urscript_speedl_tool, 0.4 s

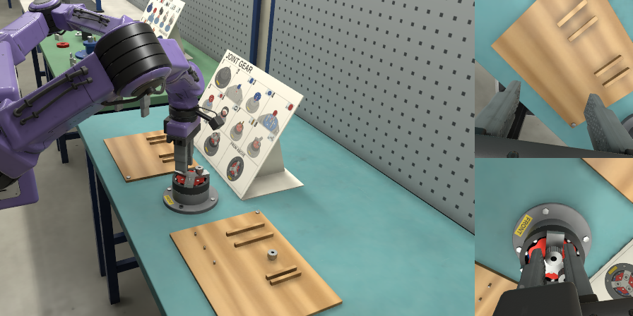R -101 546 951, 0 100 0, 29 0 96, 25. L -268 498 1159, 0 100 0, 92 0 -39, 76. Base. Camera 1490, 3 48 88, 100 -6 0

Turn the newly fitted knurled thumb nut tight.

speedl(in_tool([0.000, -0.001, -0.001, 0.00, 0.01, -2.25]), a=5) # right
rq_move(188) # right
speedl(in_tool([0.000, 0.000, 0.000, 0.00, 0.00, 0.00]), a=5) # left
rq_move(48) # left
set_base([0.000, 0.000, 0.000])
